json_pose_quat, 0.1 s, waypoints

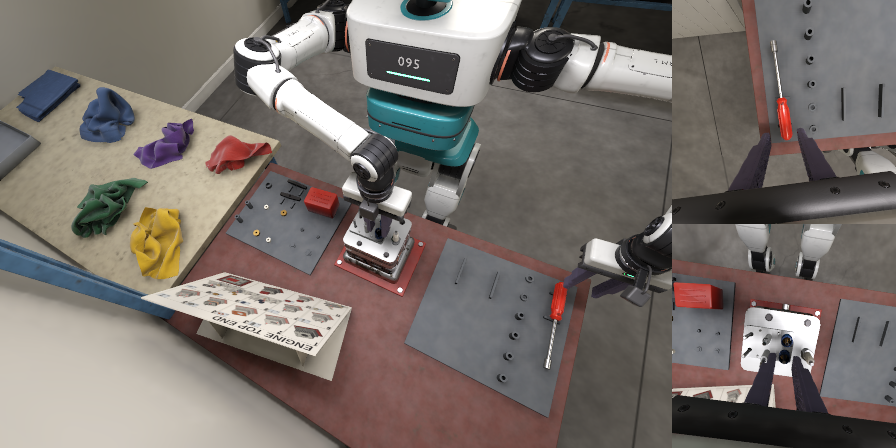R 431 53 205, 0 0 -100, 0 100 0, 26. L 342 507 122, 0 0 -100, 5 -100 0, 44. Base. Camera 724 209 866, -35 -34 -88, -47 87 -15
{"right": {"position": [0.431, 0.053, 0.205], "rotation": [0.000, 0.000, 1.000, -0.002], "gripper": 0.026}, "left": {"position": [0.342, 0.507, 0.122], "rotation": [0.001, 1.000, 0.026, 0.001], "gripper": 0.044}, "base": [0.000, 0.000, 0.000]}

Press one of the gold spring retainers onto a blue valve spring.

{"right": {"position": [0.434, 0.042, 0.236], "rotation": [-0.001, 0.000, 1.000, -0.001], "gripper": 0.032}, "left": {"rotation": [0.001, 1.000, 0.027, 0.002]}, "base": [0.000, 0.000, -0.001]}
